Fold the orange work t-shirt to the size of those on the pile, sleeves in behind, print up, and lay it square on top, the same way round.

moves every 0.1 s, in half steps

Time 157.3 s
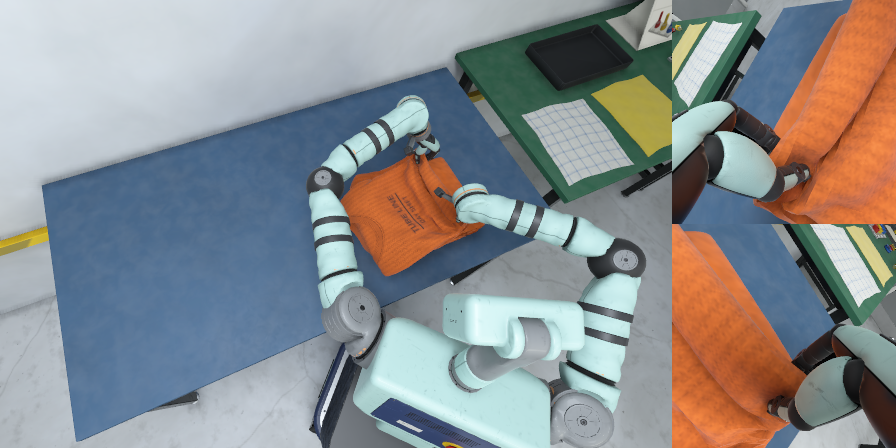C567 R598720352489599491577514562004t507533603i514548605m504550605e644658300 L574720399486599499401486492001t518466603i516451606m504454604e502684352

R534524512496500507500 L532524511501500507500
R532524511497500506500 L532522511501500507500
R531522509496500504500 L532520511501500507500
R531518509496500504500 L528518509501500507500
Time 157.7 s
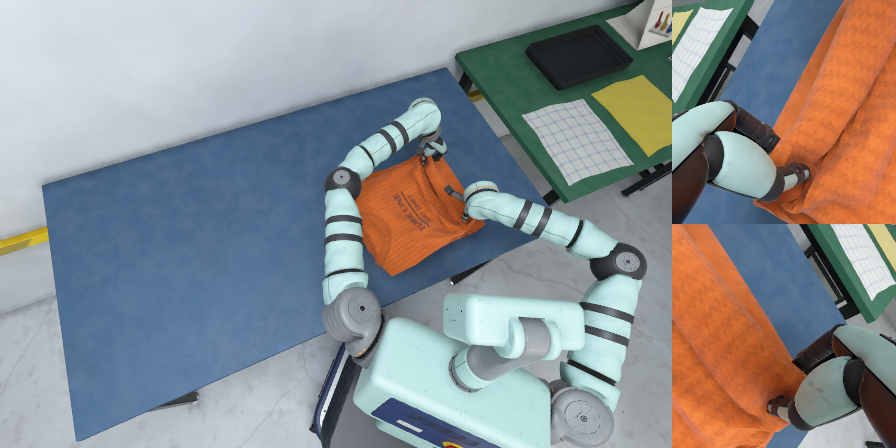C567 R604726355485598488577520561004t508533603i514548605m504550605e650664300 L581726402481598498402480492001t518466603i516451606m504454604e513686353

R528516509497500506500 L527516508501500507500
R524516508497500506500 L524514508501500507500
R522514506496500504500 L522514506
R522514506497500503500 L521514505501498504500
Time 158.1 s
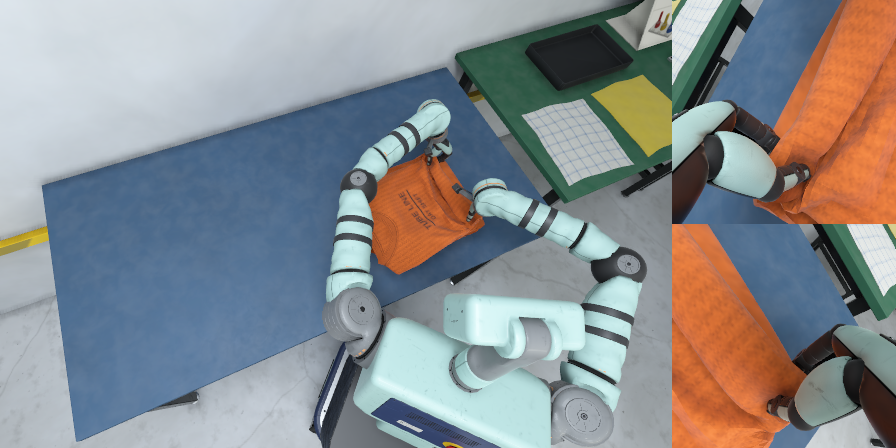C567 R609730358481597484576524560004t508533603i514548605m504550605e654669300 L586730404476597498403476492001t518466603i516451606m504454604e522687353

R520512506498500504500 L518512505503498506500
R518510505498500504500 L518508505501500504500
R517508503497500503500 L517506503501500504500
R514506503 L513506502501500504500
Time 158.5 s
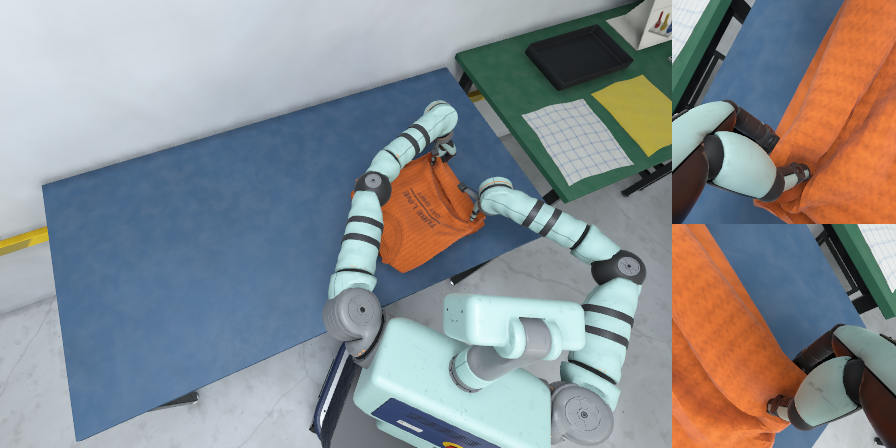C567 R613733359479596482575528560004t508533603i514548605m504550605e657672299 L590733406473596498404473492001t518466603i516451606m504454604e531687352

R513506502500500503500e508522500 L511506500501500504500
R513504502500500503500 L510504502501500504500
R510504502499500501500 L508502500
R504502499499500501500
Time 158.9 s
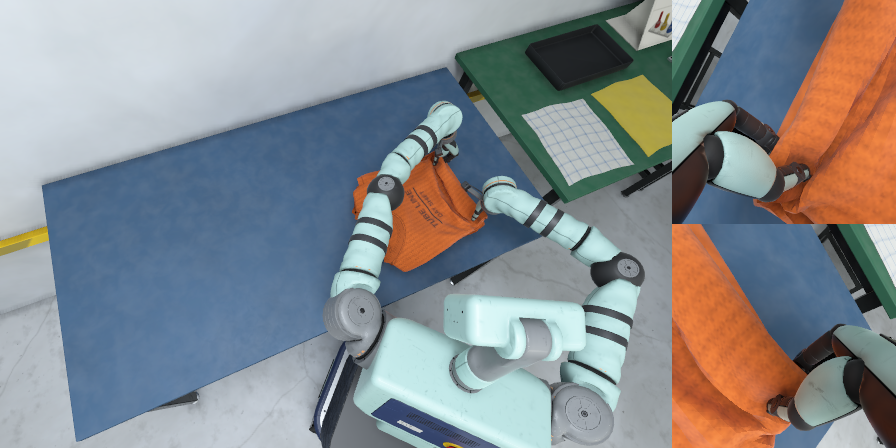C567 R615734360477596482575529560004t508533603i514548605m504550605e658675299 L592734407471596498405471492001t518466603i516451606m504454604e539687350

hold
hold
hold
hold
R504496499503500497500t508526487 L500496494500498497500t498474487
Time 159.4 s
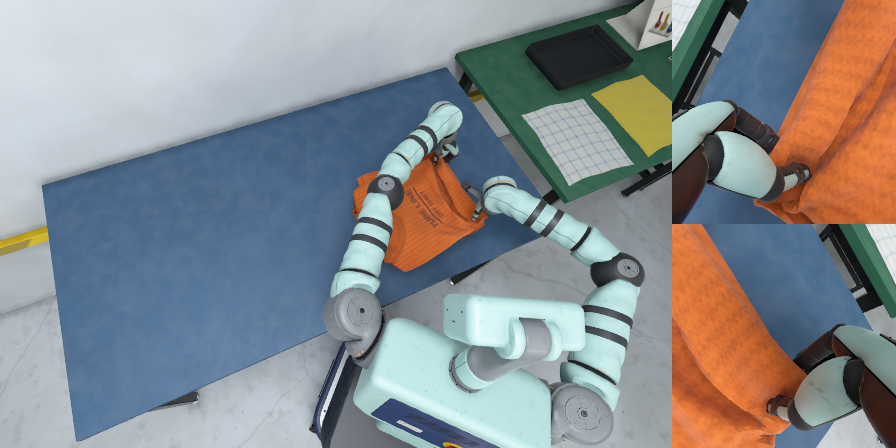C567 R615734360477595481575530559004t508533603i514548605m504550605e659675299 L592734407471596498405471492001t518466603i516451606m504454604e539687350

R504494499506502495500t507519492i503486494m500493497 L502496496499496493500t497481491i501516493m500505497
R503494500506502492500t505505498i503495498m500498499 L502494496500496492500t495496498i502505498m500499500
R503494500506502492500t504496501i502502500m500501500 L502494496503496492500t494504501i502500500m499497501
R504494499504502493500t504491501i501506500m500504500 L501494499502494490500t494510501i501495500m499492501
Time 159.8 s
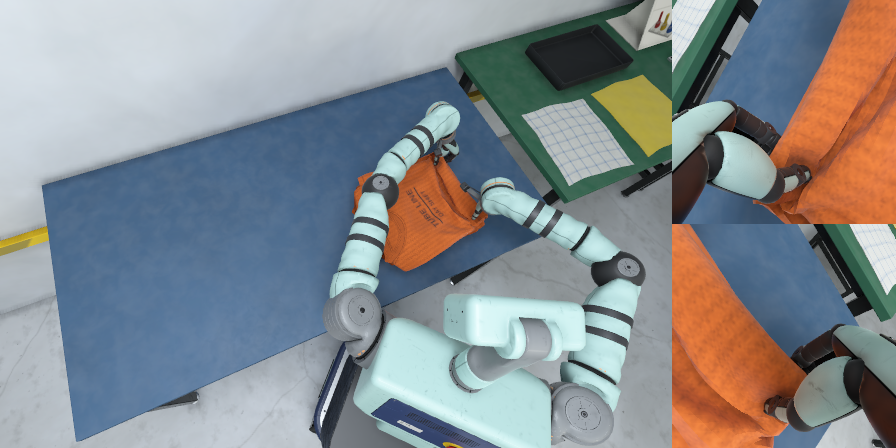C567 R616734361481597486577523559008t510531604i517550605m504551606e658673299 L593734407476597498404476489005t518468604i518450606m504451605e535688351

R504494499504502493500t503494501i501503500m500502500 L503494497500494492500t494506500i500499499m500496500
R503494497504502493500t502491500i501507500m500506499 L502494496502494493500t495510500i500493499m500492500
R503494497506500492500t501495500i501504500m500502500 L502494496502496490500t496505500i500498499m500499500
R503494500507500493500t501493500i500505500m500505500 L500492497502496490500t497509499i500493499m500495500
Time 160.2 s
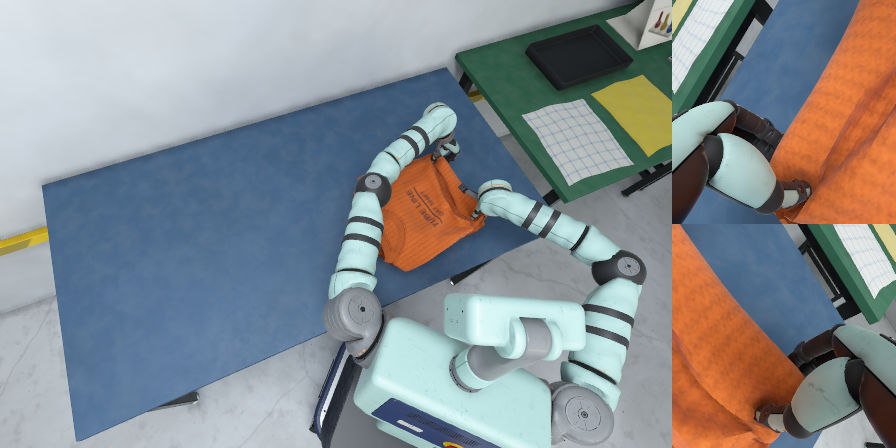C567 R617733361487599490579517559023t513521604i518557605m504556605e657672299 L594733408483598498403483485022t511478605i518444605m503444605e531689352

R503494500506502495500t500498500i500502500m500502500 L501492499502494490500t500503500i500498500m500498500
R503494500504502493500t499497500i500503500m500504500 L503494497500494492500t502504500i500495500m500495500
R501494499504502493500t499499500i500502500 L503494497502496493500t502501501
R503494497504502493500t499497500i500504500m500505500 L503494497503496492500t502503500i500496500m500495500
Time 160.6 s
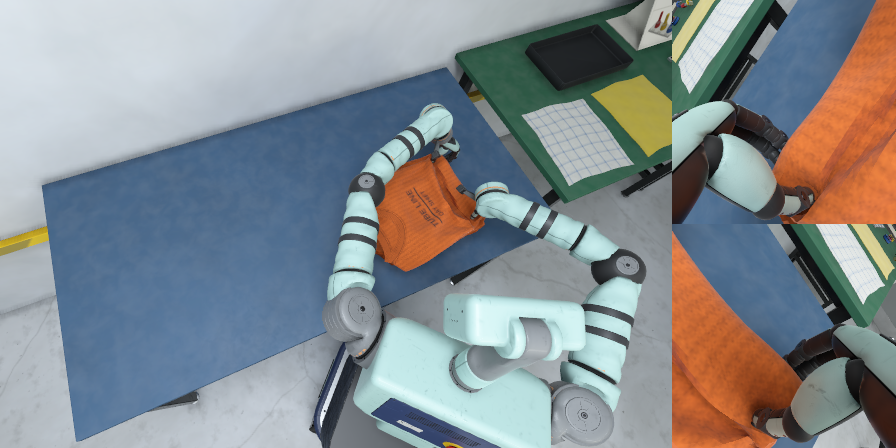C567 R618733362491599494580511559030t513518604i518560605m503560605e656671299 L595733408489599498403489481030t512483604i518440605m503440605e527690353

R504494499506502492500i500502500m500503500 L503494497502496490500t501501500m500497500
R503492500506502492500t500495500i500504500m500505500 L503494497500494492500t501504500i500496501m500495500
R501494499506502495500t500498500i500502500m500502500 L503494497500494492500t500502500i500498500m500498500
R503494497506502495500t500495500i500505500m500504500 L503494497502496490500t500505500i500495500m500495500
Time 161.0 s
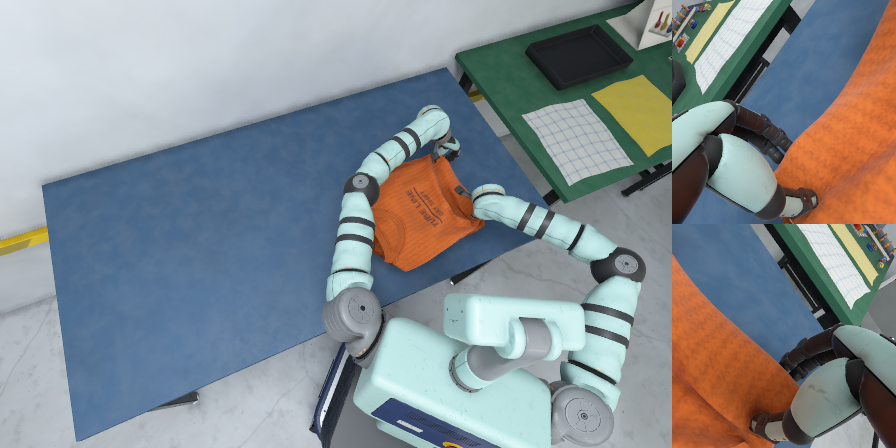C567 R619732362497600498581504558038t513514604i518564605m503565605e655669300 L596732409496600499403496476037t513485605i518436606m503435605e524691353

R504494499504502493500m500503500 L503494497502496493500m500497500
L500494497502496496500i500497500
R500496497501500499500
hold
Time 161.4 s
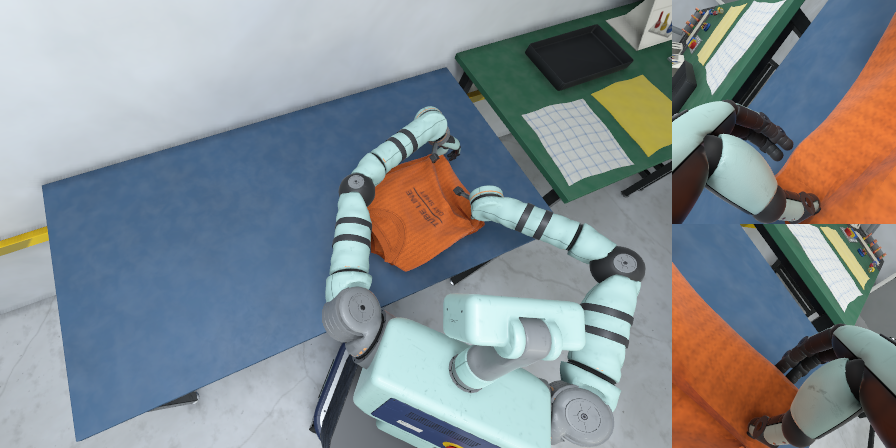C567 R619732363500600500582500557044t513511604i518567605m503567605e654669300 L596731409500600500403500474044t513489605i518432605m503433606e522692353

hold
hold
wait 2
R500496500
hold
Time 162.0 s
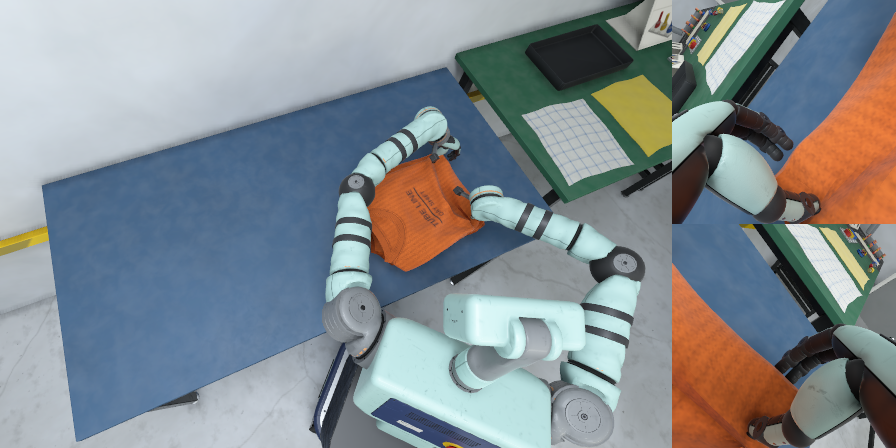C567 R619731363500600500582500557044t513511604i518567605m503568605e654669300 L596732409500600500403500474044t513489605i518432605m503433606e522692353

R500498497
hold
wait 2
R506496500t500498500i500502500m500502500 L504496499t500502500i500498500m500498500
R510494502501500499500 L508496500500500497500
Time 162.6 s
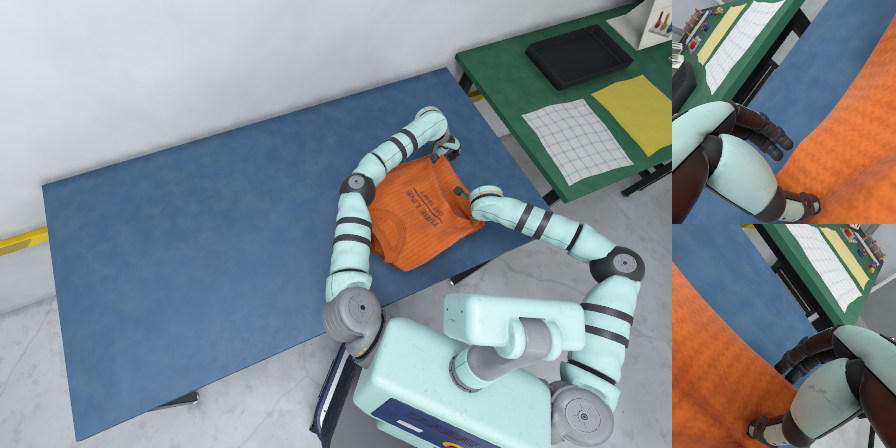C567 R619732363500600500582500557045t513511604i518568605m503568605e654669300 L597732409500600500403500474044t513489605i518432605m503432606e523692353

R511492500503500497500t500496500i500504500m500504500 L508494500t500504500i500496500m500496500
R508492500t500498500i500502500m500502500 L508492500501500499500t500502500i500498500m500498500
R506490500501500499500t500495500i500505500m500505500 L507488499503500497500t500505500i500496500m500495500
R506488500502500496500t500498500i500502500m500502500 L506486497502500496500t500502500i500498500m500498500
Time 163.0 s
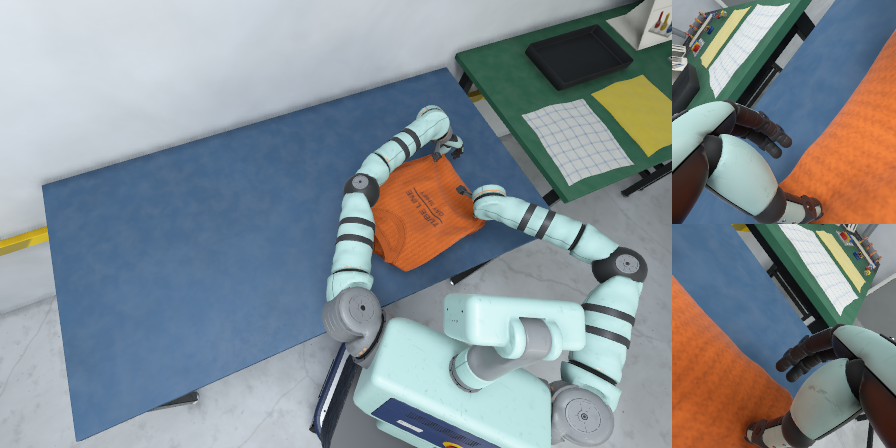C567 R621730364501600502582498557051t512508605i518571605m503571605e655668299 L599731410502600500403502474051t512492605i518429605m503429605e524692353

R504486499t500495500i500505500m500505500 L503486497502500496500t500505500i500495500m500495500
R503486497501500499500t500497500i500502500m500502500 L502484496t500502500i500498500m500498500
R500484497t500496500i500503500m500503500 L500482497t500504500i500497500m500497500
R499480496m500502500 L500480497i500498500m500498500
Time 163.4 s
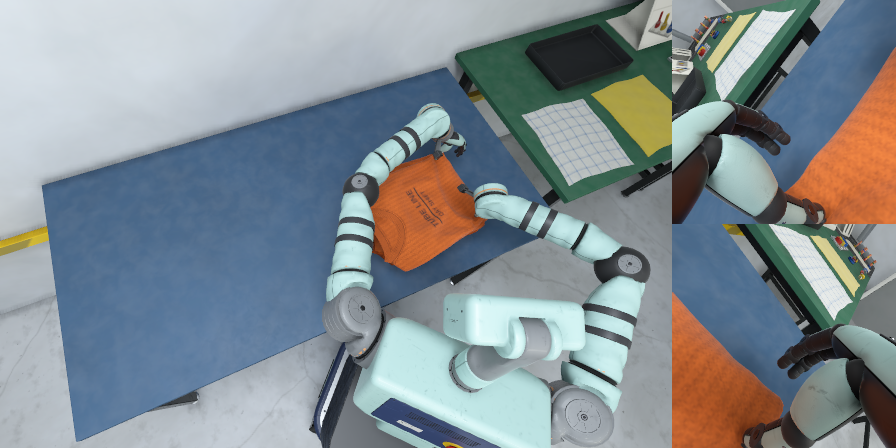C567 R622728364503600502582496557059t512503605i518575605m503575605e655667299 L599728410504600501403504474059t512496605i518425605m503425605e524691353

R497474494499498501500 L496474496500500503500e510482499
R493468493496496504500i499501500 L490466493498500504500e507476499
R489460488497496506500 L485460492500500506500e501476499
R485456487497498506500t500499500i500501500m500501500 L480456491498500507500t500501500i500499500m500499500
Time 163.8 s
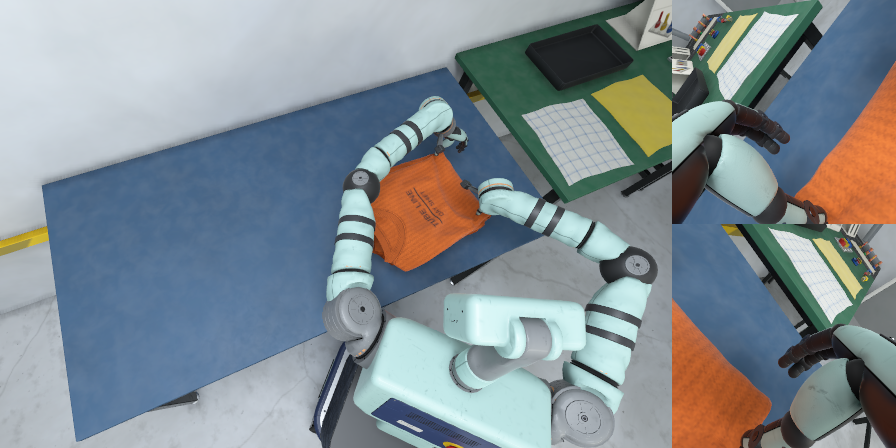C567 R620721363501600501581499559062t512502605i518577605m503577605e655663298 L597722410501600500403501474062t512498605i518423605m503423606e524686353

R482454487497498506500 L479454490498500507500
R481452485497496506500 L478452491498500507500
R479454484494496505500 L476452489498500507500
R478456482494496505500i500501500 L475456488498500507500
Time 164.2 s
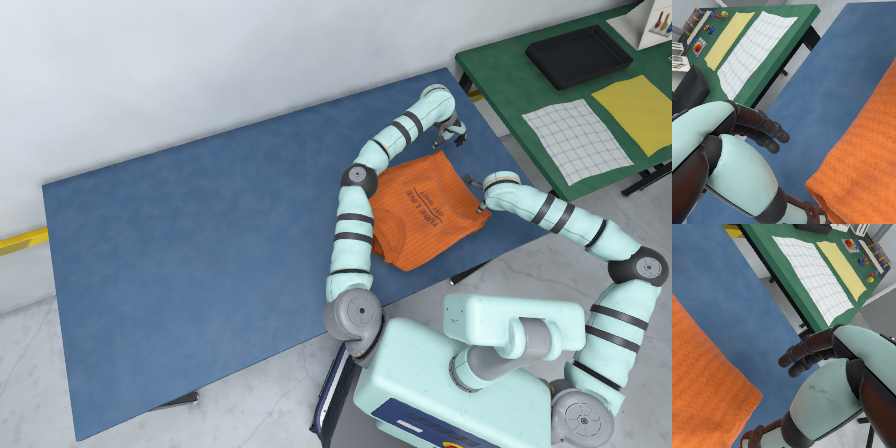C567 R616712360497600497579504561064t512501605i518577605m503577605e654657296 L592712408496600499403495474064t512499605i518423605m503423605e521680353

R476458481496496507500 L474458487497500508500
R476460481494494505500t500499500m500501500 L474460487497498508500t500501500i500499500m500499500
R474460481494494505500 L471460486497498508500
R469460479494494505500 L468460484495500510500
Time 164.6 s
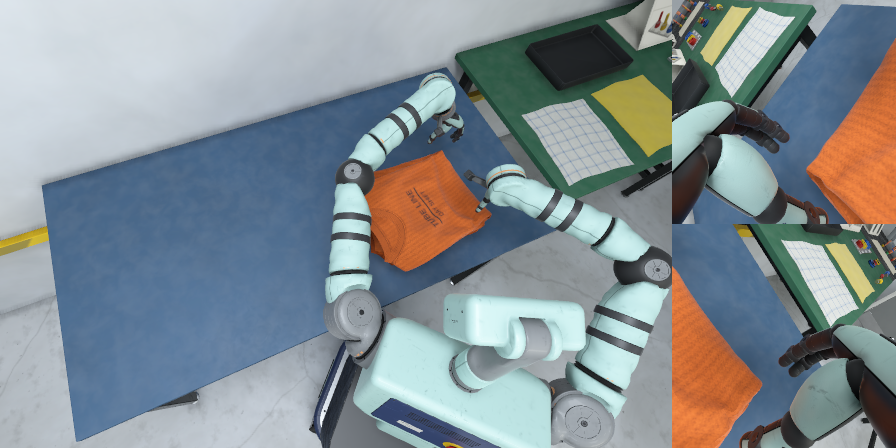C567 R610703356492599493576510564065t512501605i518578605m503578605e652652294 L586703406490599497404489474065t512499605i518422605m503422605e518675352

R467460476493494507500 L464458482498500510500
R468460475493494507500i500501500 L462460481498500510500
R465462475494494505500 L462462481497500508500
R464462474496496507500t500499500m500501500e486490500 L460462480495498510500t500501500i500499500m500499500
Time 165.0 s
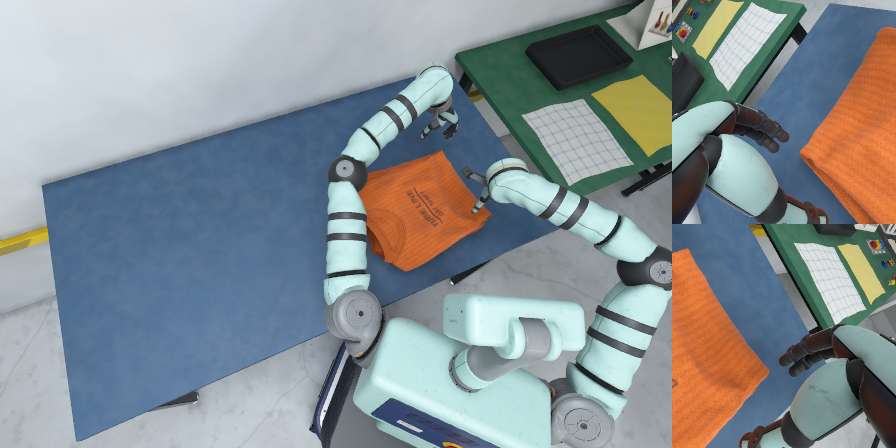C567 R602695351488599488573517567066t512500605i518579605m503578605e649647293 L577695403483598495405482474065t512500605i518422605m503422605e513670351

R463462472496496507500 L458462479497498511500
R461464471494494505500 L457464478498500510500
R458464471494494505500 L454464477497500508500
R457464469494494505500i500501500 L453464476497498508500
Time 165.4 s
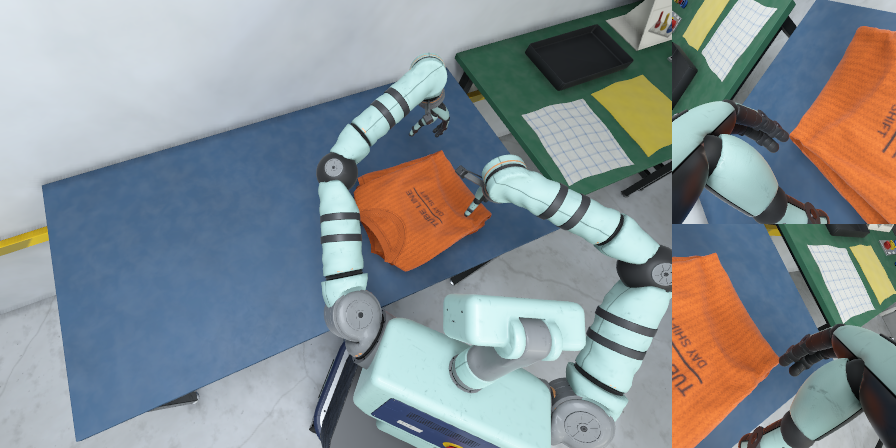C567 R593687345485597483569523569067t512499605i518579605m503579605e644642291 L567687398476597493407475474067t512501605i518421605m503421605e507665349

R457466469494494505500 L453466476497498508500
R457466469496496507500m500501500 L453466476497500508500m500499500
R457468469496496507500 L453466476497500508500
R457470469494494505500t500499500 L453468476497500508500t500501500i500499500
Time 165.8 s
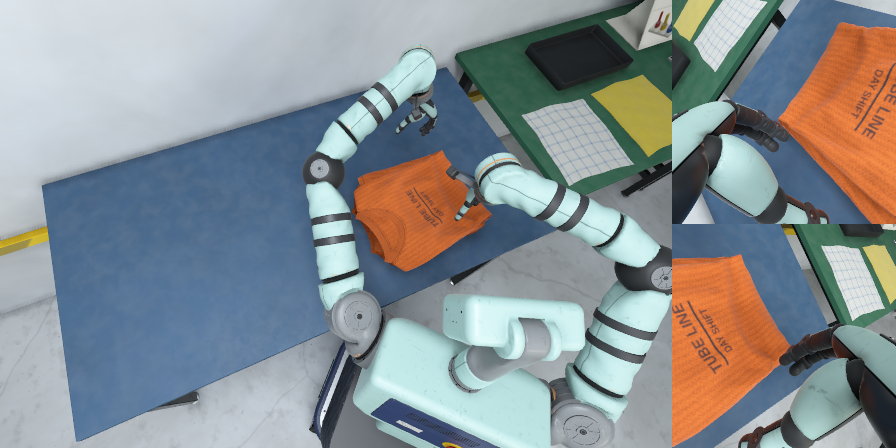C567 R583681339481596479565528570068t512499605i518580605m503580605e638637289 L556681394470595491409469474067t512501605i518421605m503421605e500661347

R457470469494496505500 L453470476497500508500
R457470469494496505500i500501500 L451470477497498508500
R458472468496496504500 L453472476497498508500
R460474469497496506500m500501500 L454474475498500507500m500499500
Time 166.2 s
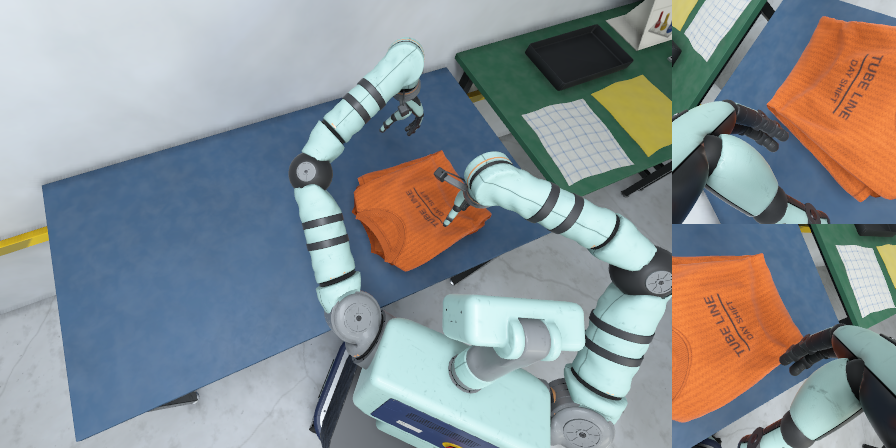C567 R573675332479594474562533571070t512498604i518580605m503580605e632633287 L545675389465593489411463473069t512502605i518420605m503420605e493657343

R460476469497496506500 L455474476498500507500
R463476472496496504500e475498499 L460476480498500507500
R478484482 L476484487498500504500
hold
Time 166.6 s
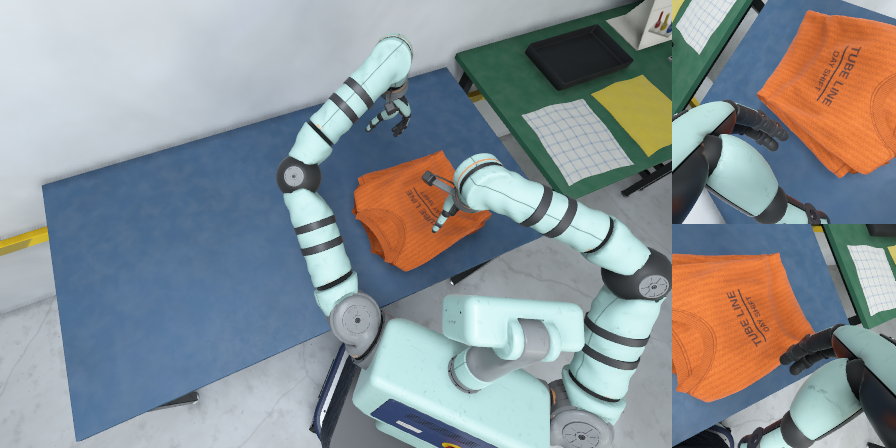C567 R565670327477593471559537572070t512498604i518581605m503581605e627631286 L536671385461591489412460474069t512502605i518420605m503419605e488655340

hold
L503498497
hold
hold
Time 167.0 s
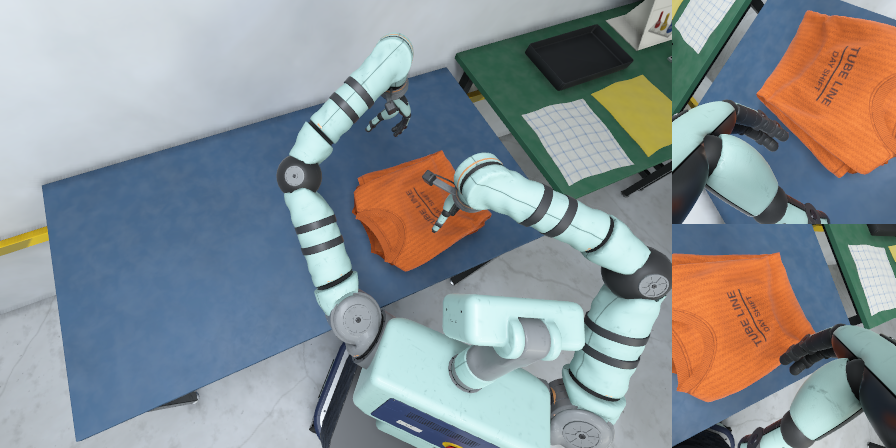C567 R566671327477593471559537572070t512498604i518581605m503581605e627631286 L536671385461591488412459474069t512502605i518420605m503419605e488655340

L495514489501498499500i500499500
L492534480i499500500
L489544477502498496500m501501500
L489546474502496493500t501498500i500502500m501502500
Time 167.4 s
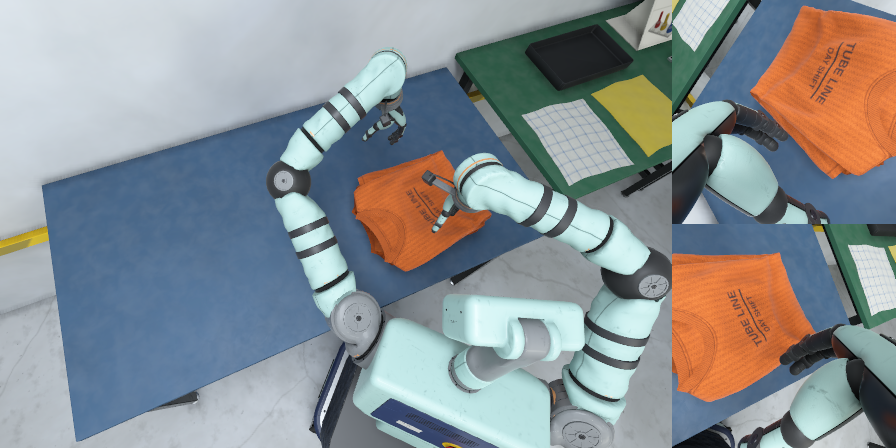C567 R566671327477593471559537572070t512498604i518581605m503581605e627631286 L534678382463592489412461472070t512502605i518420605m503420605e481658338

L488548473500496494500t501496501i500503501m500501500
L488550473500496494500t500498500i500502500m500502500
L488552473502496493500t500497500i500502500m500501500
L488554473503496494500t500492500i500505500m500503500e460512472
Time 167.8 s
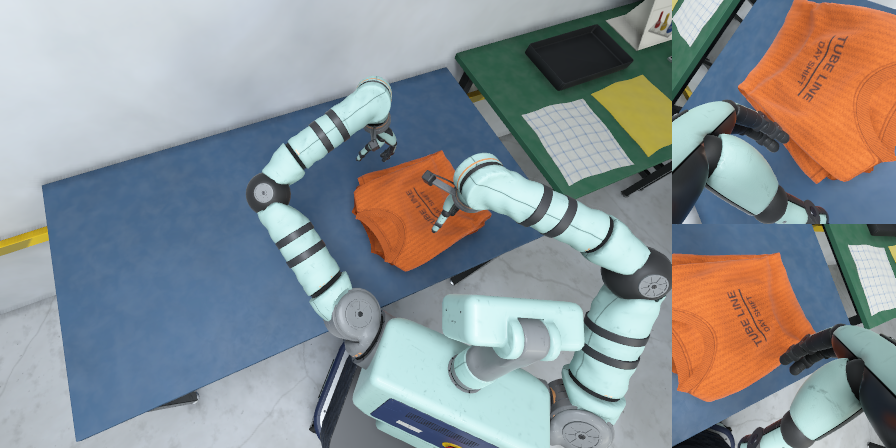C567 R566671327477593471559537572070t512498604i518581605m503581605e627631286 L532690377467594489412465469064t513499605i518423606m504421605e471664333

L488554473503494494500t500501500i500499500m500500499
L488554473502494493500t500495500i500504500m500503500
L488554476502496493500t500502500i500500499
L491552479502496493500t500497500i500501500m500502500
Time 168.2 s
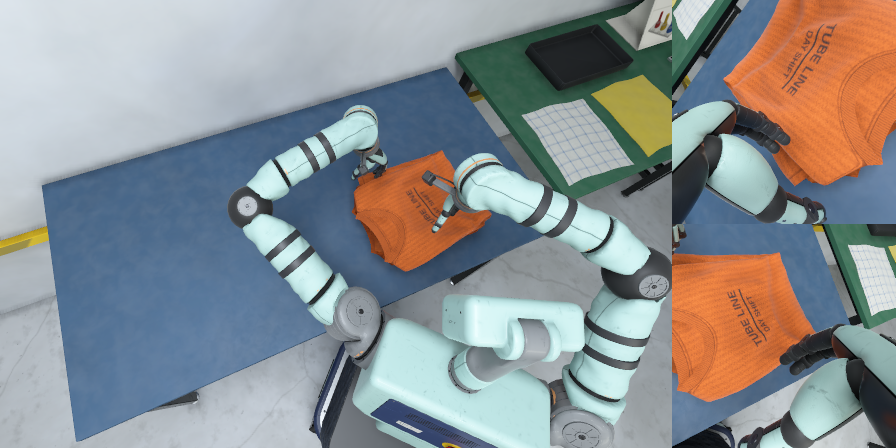C567 R566671327477593471559537572070t512498604i518581605m503581605e627631286 L529703372472595490411470465057t513495605i518426606m504424605e463666326

L491550481502494493500t500501500i500500499m500502500
L491550481502494493500t500497500i500503500
L493548481502496493500t500501499i500502500m500502500
L496544484502496493500t500498500i500503501
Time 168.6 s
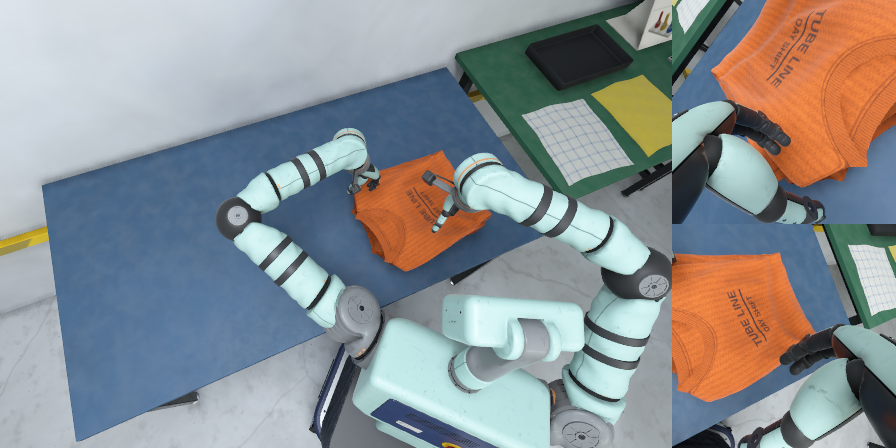C567 R566671327477593471559537572070t512498604i518581605m503581605e627631286 L527715368477597490411475461055t513494605i518427605m504426605e458667321

L496542487502496496500t500492500i500507500m500504500
L496540490502498496500t500499500i500501500m500501500
L497536491t500496500i500502500m500502500
L499532493t500501500i500499500m500502500
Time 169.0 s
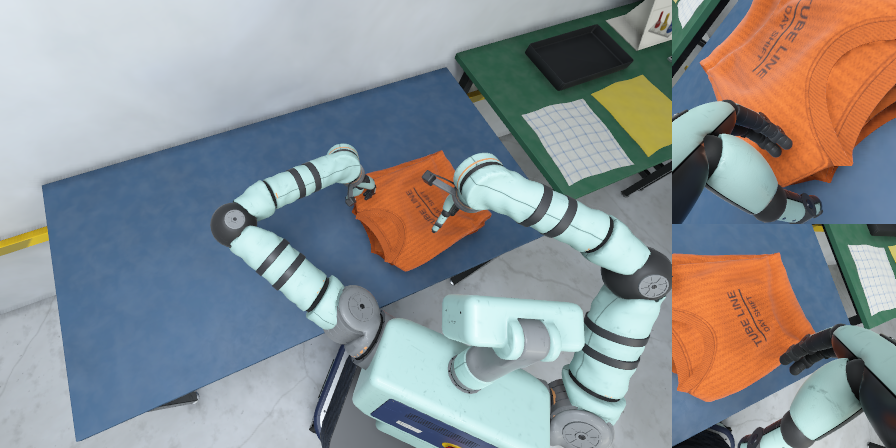C567 R566671327477593471559537572070t512498604i518581605m503581605e627631286 L526725366480598491411478459049t513491605i518430605m504428605e456668318

L499530493
L500528492i500501500m500502500
L500522494t500497500i500502500m500501500
L502520496t500499500m500502500
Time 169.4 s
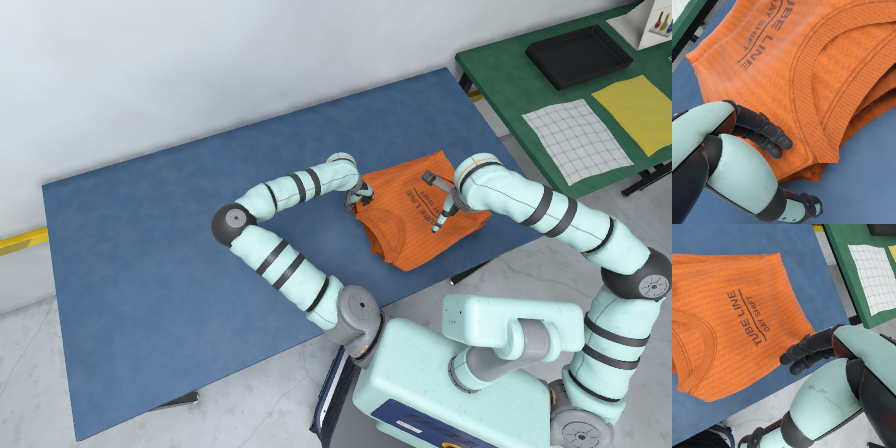C567 R566671327477593471559537572070t512498604i518581605m503581605e627631286 L526732365480598491411478459047t513490605i518431606m504430605e456669318

L502518496t500497500i500502500
L500514497t500493499i500505499m500504499
L500506497t500500499i500500499m500501500
Lt500502500i500499500
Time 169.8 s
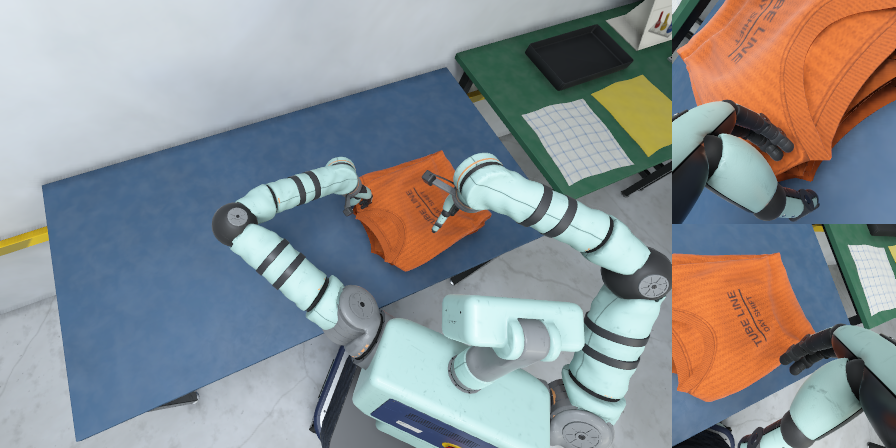C567 R566671327477593471559537572070t512498604i518581605m503581605e627631286 L526735365480598491411478459039t513485604i517435605m504433605e456670319

hold
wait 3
L501496499
L500496500
hold
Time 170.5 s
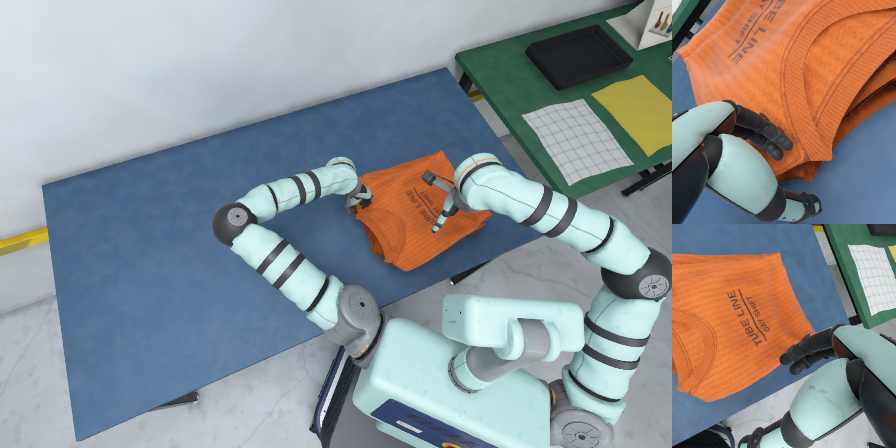C567 R566671327477593471559537572070t512498604i518581605m503581605e627631286 L526735365480598491411478459044t513489605i518433605m504432605e456670319

hold
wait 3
L500498497
L500500497
hold
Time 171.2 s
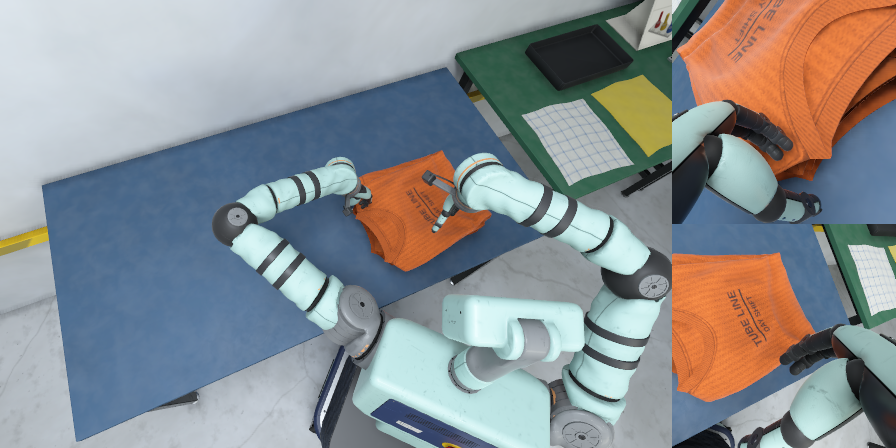C567 R566671327477593471559537572070t512498604i518581605m503581605e627631286 L526736365480598491411478459044t513489605i518433605m504432605e456670319

hold
L501498499
L500500497
hold
L502498496
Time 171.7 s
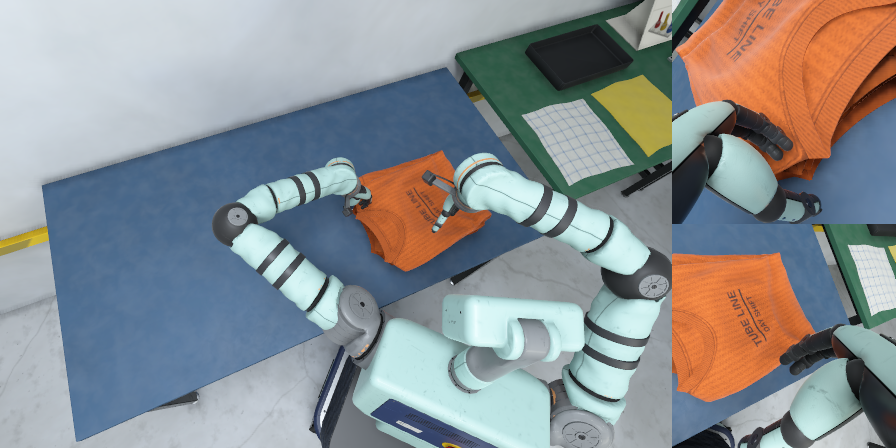C567 R566671327477593471559537572070t512498604i518581605m503581605e627631286 L526736365480598491411478459044t513489605i518433605m504432605e456670319

hold
L500500497
hold
hold
L500500497
hold
L500498497
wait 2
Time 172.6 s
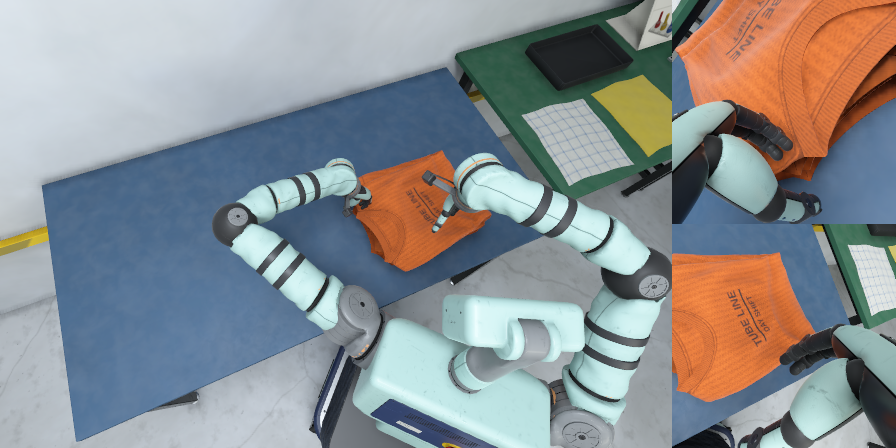C567 R566671327477593471559537572070t512498604i518581605m503581605e627631286 L526736365481598491411479459044t513489605i517433605m504433605e456670319

Li501499500
L500498500
L499498501
L500498503
L500498506m499499500
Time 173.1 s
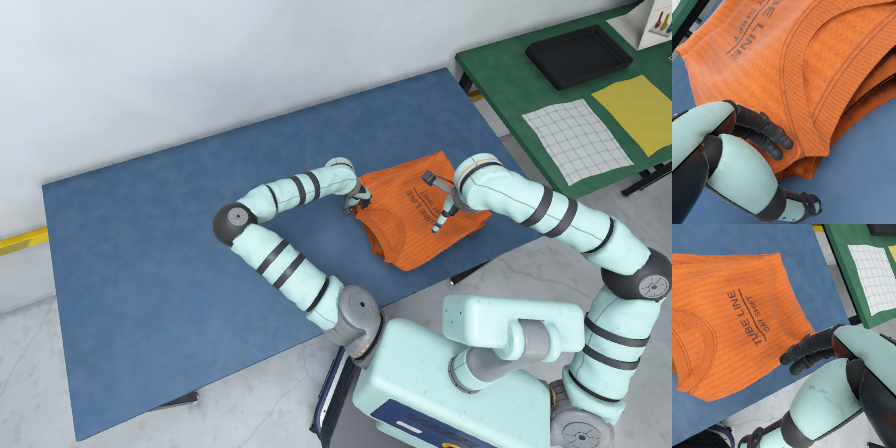C567 R566671327477593471559537572070t512498604i518581605m503581605e627631286 L526736366481598491411479459044t513489605i519432605m504433605e456670320

L498498507
L498500507i499499500
L498498507
L498498507i499499500
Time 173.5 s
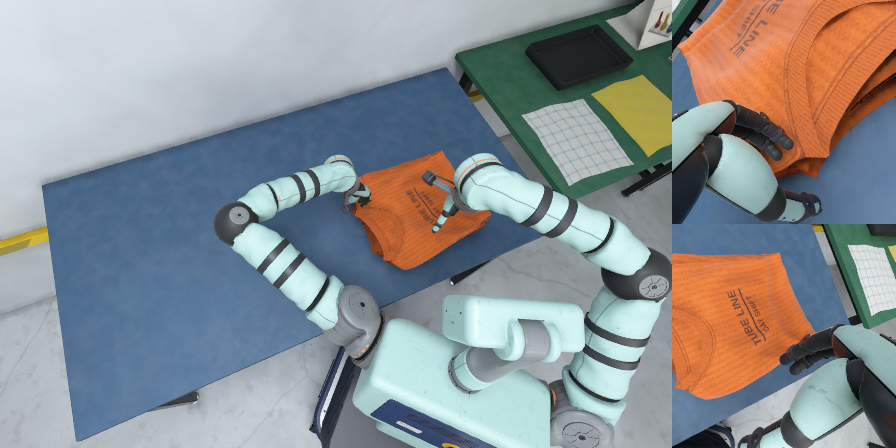C567 R566670327477593471559537572070t512498604i518581605m503581605e627631286 L525736368481598491411478459045t513489605i518433605m503432605e457670320

L497500508
L498498510
L498498510
L497498511
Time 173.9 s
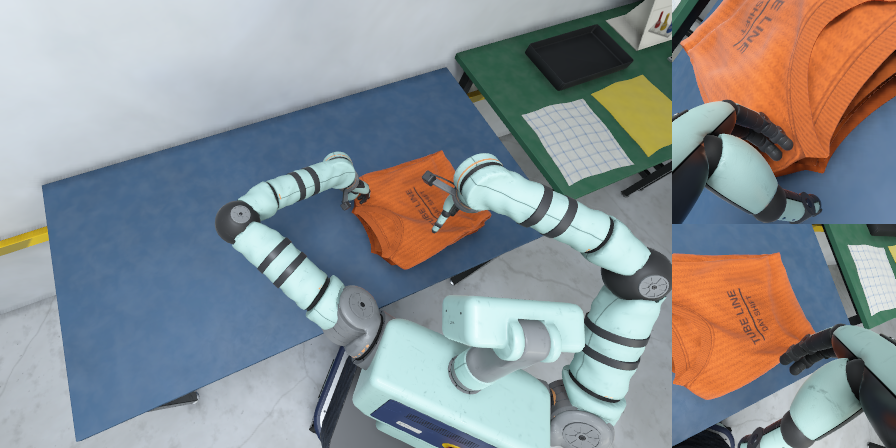C567 R566671327477593471559537572070t512498604i518581605m503581605e627631286 L525737370481598491411479459045t513489605i518433605m503432605e457671321

L497498508i499499501m501500501
L497500508
L497498508m501500500
L497500508i499499500
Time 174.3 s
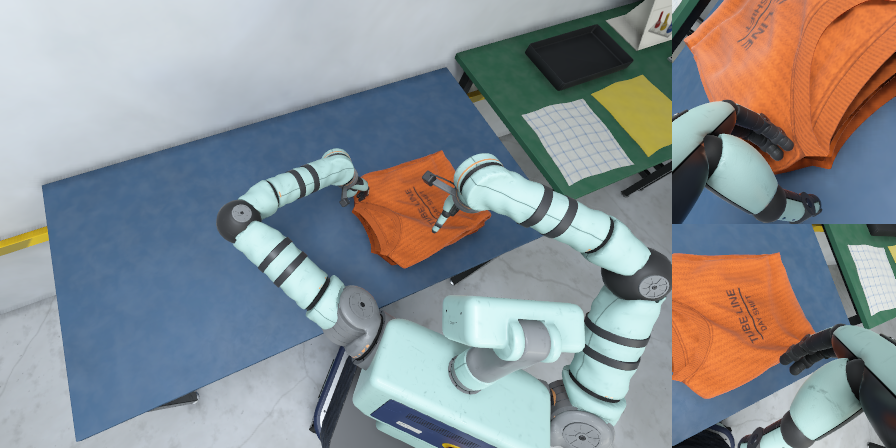C567 R566670327477593471559537572070t512498604i518581605m503581605e627631286 L524736372481598491411479459044t513489605i518433606m504432606e458671322

L498500510
L498500507m499500500
L498500504
L498498504i499498500
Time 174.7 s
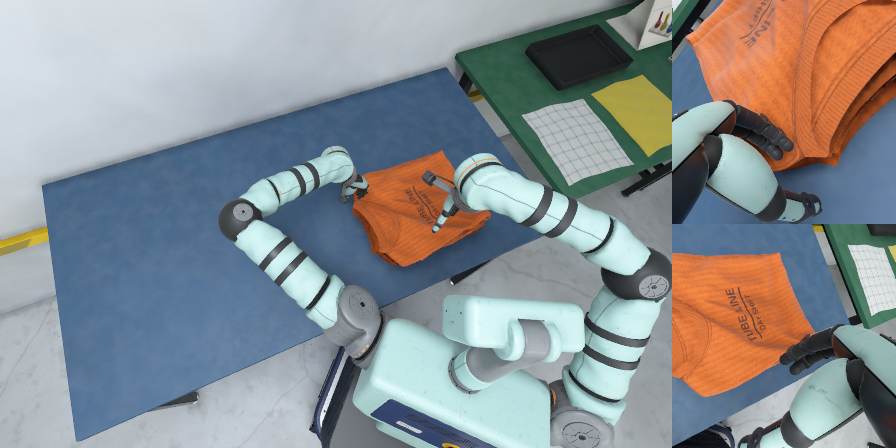C567 R566671327477593471559537572070t512498604i518581605m503581605e627631286 L524736374481598491411479459044t513489605i517434606m504433605e458672323

L498498504i499497500
hold
Li500497499
hold
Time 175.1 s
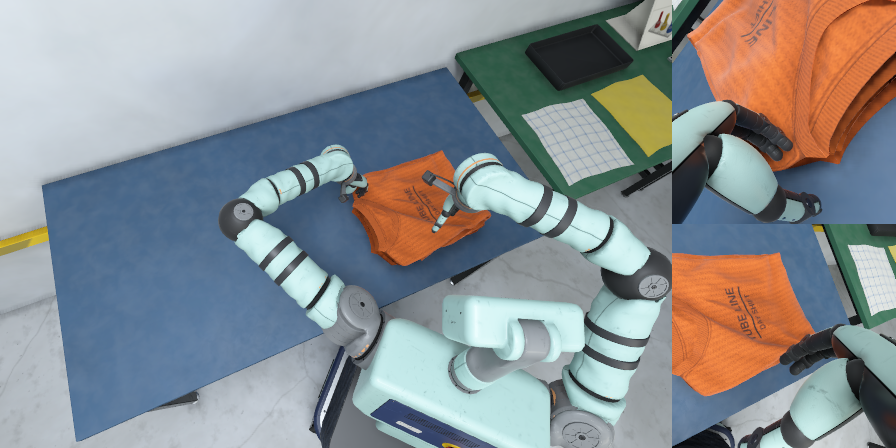C567 R566671327477593471559537572070t512498604i518581605m503581605e627631286 L523736375481598491411479459044t513489605i517432605m503433605e458672323

hold
Lm500499500
hold
Li501499501
L501494499
L501490499
L500486497
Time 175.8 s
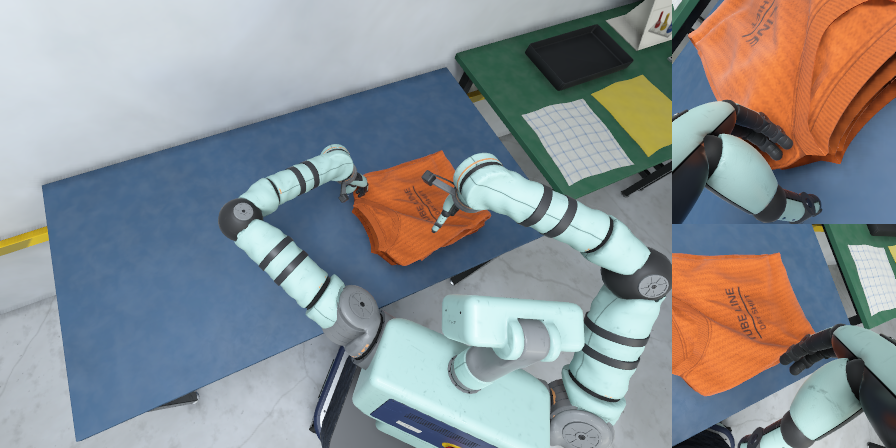C567 R566671327477593471559537572070t512498604i518581605m503581605e627631286 L523736375481598491411478459046t513489605i518431606m503432605e458672323

L500482497i500501500
L502478496m500501500
L502474496
L501470499500500503500i500501500
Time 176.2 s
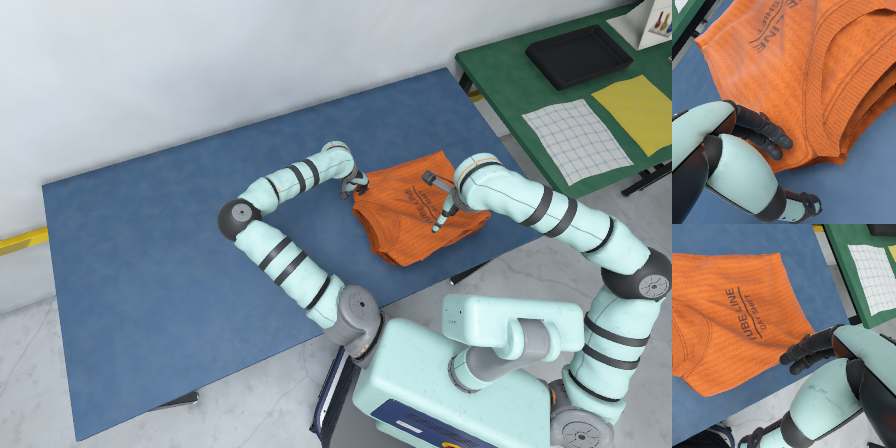C567 R566670327477593471559537572070t512498604i518581605m503581605e627631286 L523732375480598491411478459045t513489605i518432606m503432605e458671322

L503466500498502504500
L508460500497504506500
L510454502497504508500
L511448503497504508500
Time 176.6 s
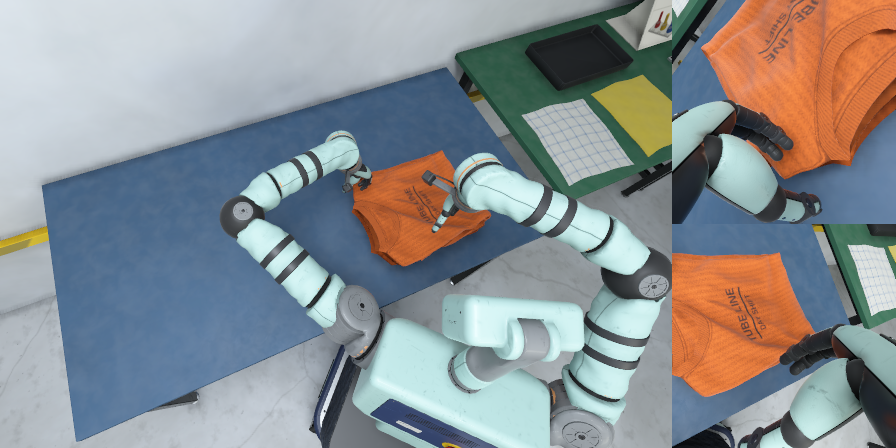C567 R566671327477593471559537572070t512498604i518581605m503581605e627631286 L524724376476596490412474461045t513489605i518432606m503433605e460670324

L514444506498506507500
L515442508498506507500
L515440508497504508500
L515440508497504508500
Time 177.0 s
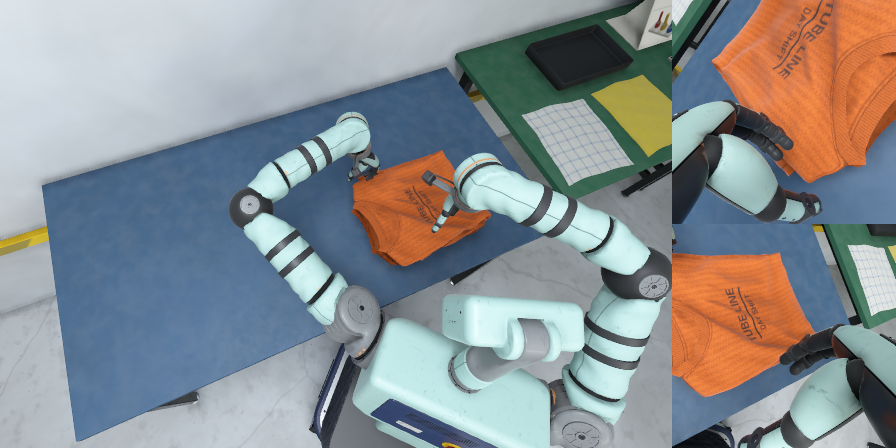C567 R566671327477593471559537572070t512498604i518581605m503581605e627631286 L527711378470595489412468466044t513489605i518432606m503433605e464669329

L514442506497504508500
L514444506498504507500
L514446506498504507500
L513448507498504507500
